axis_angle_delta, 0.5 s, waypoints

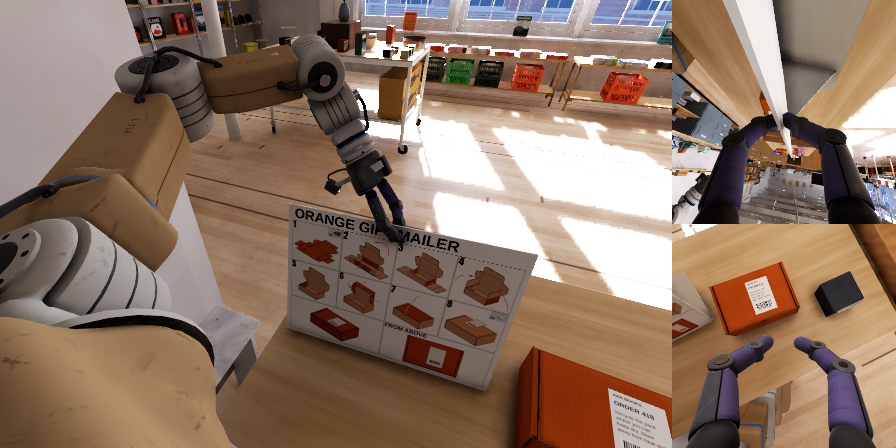R 397 -152 316, 50 0 -87, 0 -100 0, 24, tips 0 -21 147, 0 20 147. L 436 334 280, 13 -59 -80, 88 43 -17, 0, tips 0 4 144, 0 -9 146. Base. Head 50 37. Camera 72 69 635, 51 61 -61, 77 -64 0

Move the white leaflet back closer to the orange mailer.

right position: 0.0 0.0 0.0; gripper: 2.4; index: 0.0 0.0 0.0
left position: 3.8 1.8 -2.0; rotation: 0.59 0.11 0.80 0.4; thumb: 0.0 -1.7 -1.0; index: 0.0 3.0 -1.9
base: 0.0 0.1 0.0
head: -0.2 0.0
